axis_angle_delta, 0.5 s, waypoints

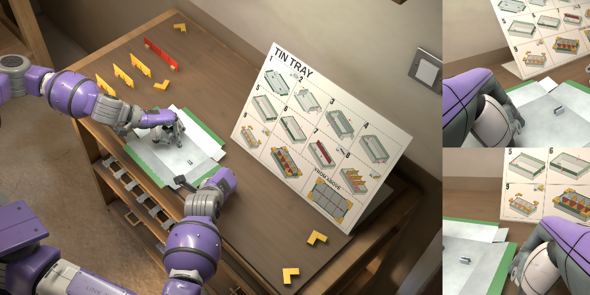R 569 -201 26, 8 57 -82, 100 -6 6, 0, tips 21 44 80, 17 46 124, 6 44 74, -10 40 66. L 586 -49 27, 15 -46 -87, -95 19 -26, 0, tips 21 -44 80, 17 -46 124, 6 -44 74, -10 -40 66. Base. Camera 96 -785 1184, 39 45 -80, 74 -67 -1

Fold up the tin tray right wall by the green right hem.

right position: 0.2 4.0 2.3; rotation: 0.83 0.56 0.04 0.6; thumb: 0.1 0.0 0.0; index: 0.0 0.2 0.0; middle: 0.0 0.0 0.0; ring: 0.0 0.0 0.0
left position: -0.1 0.0 -2.1; rotation: 0.42 0.91 0.04 1.6; thumb: 0.0 -0.1 0.0; index: 0.0 0.0 0.0; middle: 0.0 0.0 0.0; ring: 0.0 0.0 0.0
base: 0.0 0.0 0.0
